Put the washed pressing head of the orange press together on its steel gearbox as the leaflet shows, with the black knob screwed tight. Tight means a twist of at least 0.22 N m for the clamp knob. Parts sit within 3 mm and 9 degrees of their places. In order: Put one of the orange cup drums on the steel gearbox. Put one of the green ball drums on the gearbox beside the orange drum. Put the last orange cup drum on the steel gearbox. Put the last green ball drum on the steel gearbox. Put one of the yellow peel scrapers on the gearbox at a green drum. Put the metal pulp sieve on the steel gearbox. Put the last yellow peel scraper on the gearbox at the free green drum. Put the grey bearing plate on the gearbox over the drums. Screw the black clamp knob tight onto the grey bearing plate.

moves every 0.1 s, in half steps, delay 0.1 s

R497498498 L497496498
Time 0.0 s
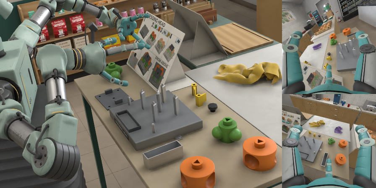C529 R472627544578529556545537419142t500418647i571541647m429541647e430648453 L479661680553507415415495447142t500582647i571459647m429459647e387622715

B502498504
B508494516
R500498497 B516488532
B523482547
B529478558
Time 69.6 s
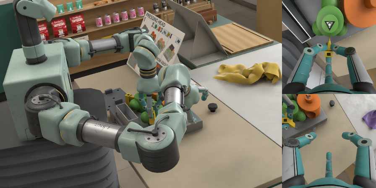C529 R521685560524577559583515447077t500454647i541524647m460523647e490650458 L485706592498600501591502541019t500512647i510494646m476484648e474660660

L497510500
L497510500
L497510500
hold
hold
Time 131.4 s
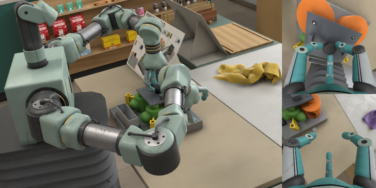C529 R521685560523577559583516447077t500454647i541524647m460523647e490653458 L492695627501600500595499470042t500530646i523484646m472488646e452640685

L469454562502500488500i507498500m497495500
L454462594504500482500t500503500
L445470615503500477500i503500500m500498500
L439476625504500472500
L438482630505500471500
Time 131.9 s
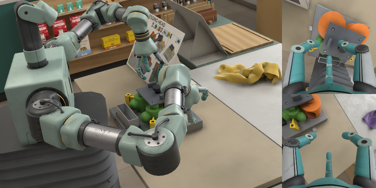C529 R521685560523577559583516447077t500454647i541524647m460523647e490653458 L484688646513599501594488470054t500535646i530482646m470483646e430639697

L438484627505500468500
L438486627505500468500
L438486627505500468500
L438490627506500469500
L441492622506500474500
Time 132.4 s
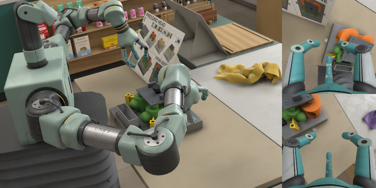C529 R521685560523577559583516447077t500454647i541524647m460523647e490653458 L473685674536593504589467469054t500535646i531482646m470483646e392649704

L445494615506498477500
L454498594505498484500e404536480
L465502569503500490500e431530484
L479502539502500494500
hold
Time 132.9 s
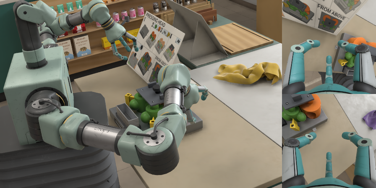C529 R520685560523577559583516447077t500454647i541524647m460523647e490653458 L464685693547588506585457468054t500535646i531482646m470483646e371656701

hold
hold
hold
hold
hold
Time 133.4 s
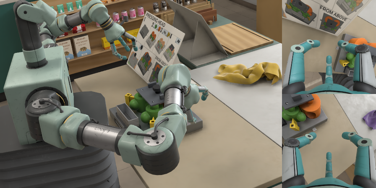C529 R521685560523577559583516447077t500454647i541524647m460523647e490653458 L464685693547588507585457468054t500535646i531482646m470483646e371657701

L498496496
hold
hold
L500496497
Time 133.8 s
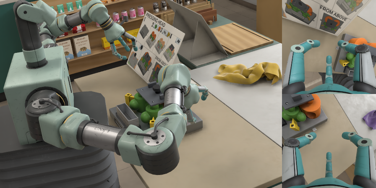C529 R521685560523577559583516447077t500454647i541524647m460523647e490653458 L464685693547588507585457468054t500535646i531482646m470483646e371656701

done
